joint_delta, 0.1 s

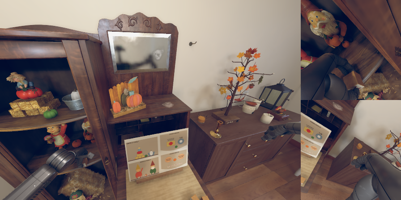R joints 62 105 -34 125 101 -75 20, 312 -397 487, 0 0 -100, 99 14 0, 96, tips 15 -12 123, 21 106 124, 4 106 125, -13 107 122, -28 104 102. L joints 0 52 -5 110 24 -70 39, 426 435 165, 2 11 -99, -95 -31 -5, 29, tips 15 -25 124, 24 -69 125, 6 -70 125, -10 -42 56, -22 -42 51. Torso joints 377. Base. Camera 81 6 767, 89 6 -45, 7 -100 0

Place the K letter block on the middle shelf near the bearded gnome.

L583504492377589546426485t501488497i498506498m500506498r500500500l500500500 B500500500
